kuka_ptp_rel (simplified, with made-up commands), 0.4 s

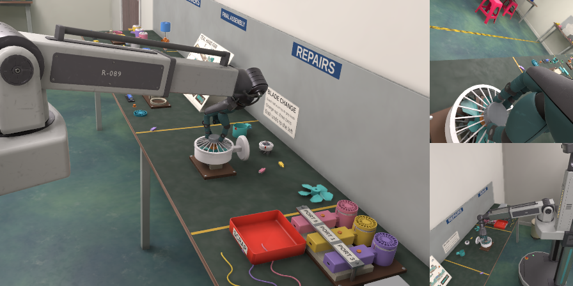R joints 1 77 195 35 -91 -112, 661 92 114, 0 0 -100, -30 95 0, 31, tips 14 23 122, 24 68 124, 6 69 123, -8 28 65, -17 31 57. Torso joints 698. Base. Camera -156 -884 712, 58 69 -44, 79 -62 7

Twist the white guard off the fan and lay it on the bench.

PTP_REL {A1 0.04, A2 0.65, A3 -2.6, A4 -0.02, A5 -0.48, A6 0.11}
GRIP(15.6)
SET_thumb({thumb_x 0.0, thumb_y -0.1, thumb_z 0.0})
SET_index({index_x -0.6, index_y 1.1, index_z -0.1})
SET_ring({ring_x 0.1, ring_y 0.9, ring_z 0.1})
